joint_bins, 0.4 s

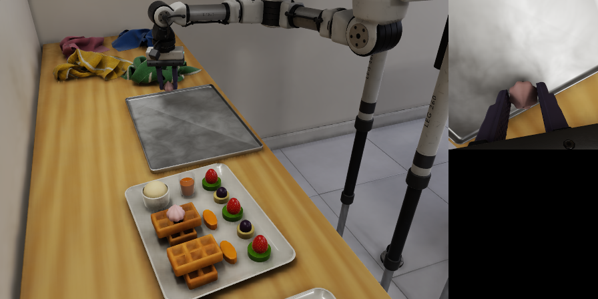R joints 69 86 -85 82 -95 95 -66, 759 -277 51, 0 -1 -100, 98 -18 0, 33. Torso joints 636. Base. Camera 799 929 583, -15 -82 -55, -98 19 -2

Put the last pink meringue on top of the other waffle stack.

125 135 134 138 136 135 142 77 128 128 128 128
